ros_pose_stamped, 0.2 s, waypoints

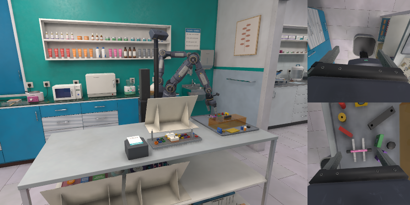R 414 -386 70, 29 1 -96, 5 -100 0, 101. L 419 152 385, 0 0 -100, 0 -100 0, 110. Base. Camera -527 -1747 537, 25 94 -23, 97 -26 -1
right_pose: {position: {x: 0.4140, y: -0.3864, z: 0.0704}, orientation: {x: -0.989, y: -0.025, z: -0.145, w: 0.003}}
right_gripper: {position: 0.1006}
left_pose: {position: {x: 0.4194, y: 0.1520, z: 0.3845}, orientation: {x: -1.000, y: 0.000, z: 0.001, w: 0.001}}
left_gripper: {position: 0.1100}
base: {forward: 0.0000, left: 0.0000, turn_left: 0.000}

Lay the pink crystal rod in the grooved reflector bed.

right_pose: {position: {x: 0.4135, y: -0.3854, z: 0.0610}, orientation: {x: -0.989, y: -0.025, z: -0.149, w: 0.005}}
left_pose: {position: {x: 0.4193, y: 0.1517, z: 0.3846}, orientation: {x: -1.000, y: 0.000, z: 0.000, w: 0.000}}
base: {forward: 0.0002, left: 0.0000, turn_left: 0.000}
